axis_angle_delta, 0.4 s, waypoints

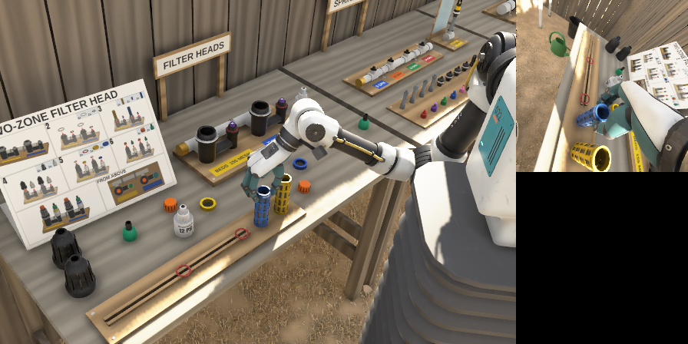R 444 -229 116, 0 0 -100, 87 49 0, 30, tips 15 24 124, 24 70 126, 6 69 125, -10 40 63, -21 39 57. Base. Camera 416 720 987, 4 -76 -65, -99 -10 6

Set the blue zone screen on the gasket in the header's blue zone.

position: 1.6 -4.1 5.9; rotation: -0.62 -0.55 -0.55 0.7; gripper: 1.6; thumb: 0.1 1.6 -0.4; index: -0.1 -0.9 -0.2; middle: 0.0 -0.9 -0.2; ring: 0.0 0.0 -0.5; little: 0.0 0.1 -0.4
base: 0.0 0.0 0.0
